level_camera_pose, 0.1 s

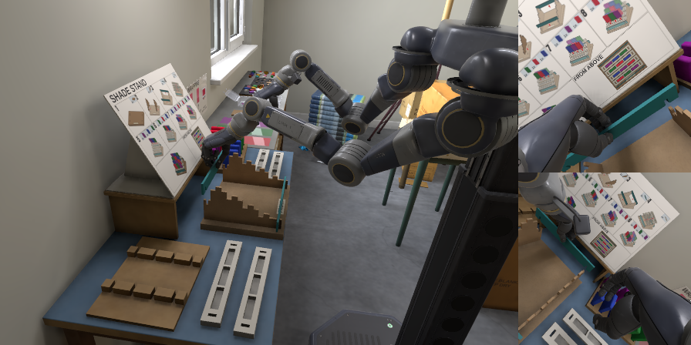R 34 402 1136, 0 100 0, -100 0 -8, 30, tips 15 24 124, 24 69 125, 6 69 125, -10 40 66, -21 39 60. L -116 488 954, -8 100 1, 98 9 -16, 0, tips 15 -39 124, 24 -53 125, 6 -53 126, -10 -40 62, -19 -35 60. Base. Camera 644, 2 47 88, 100 -5 0
R509600534500600500400500492030t500500500i500500500m500500500r500500500l500500500 L471622488492600501598509484000t500500500i500500500m500500500r500500500l500500500 B500500500

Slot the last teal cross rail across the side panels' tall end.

L472626490491600502598509484000t506460477i495521489m498522486l501500500
